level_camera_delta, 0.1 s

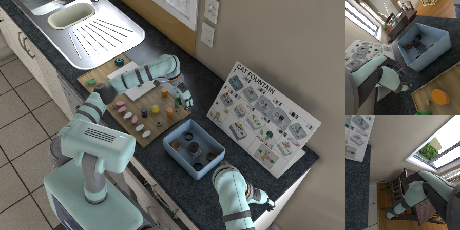R 243 985 387, 0 100 0, 100 0 -7, 81, tips 13 -10 103, 18 89 104, 3 90 105. L 49 1160 909, 0 100 -1, -75 0 67, 23, tips 13 -22 104, 20 -57 105, 6 -58 105. Base. Camera 1269, 0 80 59, 100 0 0

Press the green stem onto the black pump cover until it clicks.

R500500500500500500500 L487502549501490500501t500501500i500500500m500500500 B500500500
